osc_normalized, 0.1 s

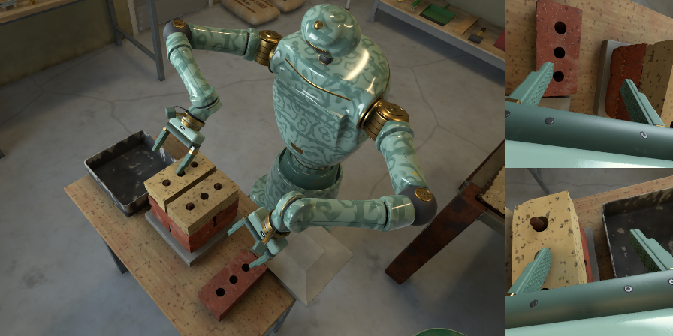R 628 -157 932, 73 0 -69, 1 -100 0, 103. L 656 196 915, 38 -35 -86, -10 -94 33, 90. Base. Camera 982 445 1762, -49 -39 -78, -70 71 9

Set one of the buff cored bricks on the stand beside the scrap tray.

[0.000, 0.056, 0.032, 0.006, 0.001, 0.001, -0.85, 0.000, 0.000, 0.000, 0.000, 0.000, 0.000, -0.64, 0.000, -0.002, -0.002]
